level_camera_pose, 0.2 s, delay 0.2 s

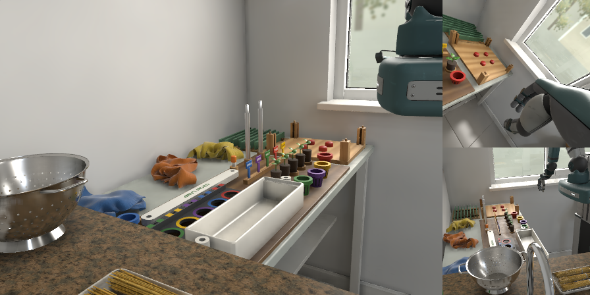R 523 178 1068, 0 100 0, 35 0 94, 26, tips 15 26 124, 21 67 125, 4 68 125. Base. Camera 427, -1 26 97, 100 4 0
R631544517500600500535500594026t500500500i500500500m500500500 B500500500

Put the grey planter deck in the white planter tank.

R631544517500600500534500594026t500501500 B498500521
